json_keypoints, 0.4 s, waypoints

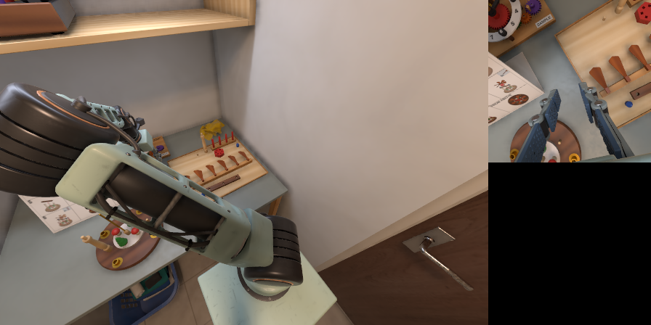R 622 174 257, 33 -8 -94, -28 -96 -1, 36. Base. Camera -13 93 789, 57 -35 -74, -53 -85 0
{"arm": {"points": [582.8, 183.6, 370.2, 629.9, 200.6, 257.6, 614.4, 146.6, 257.0]}, "base": [0.0, 0.0, 0.000]}

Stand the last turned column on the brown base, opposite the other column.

{"arm": {"points": [635.6, 98.0, 358.3, 682.8, 115.1, 245.7, 667.8, 61.0, 245.2]}, "base": [-0.1, 0.1, 0.000]}
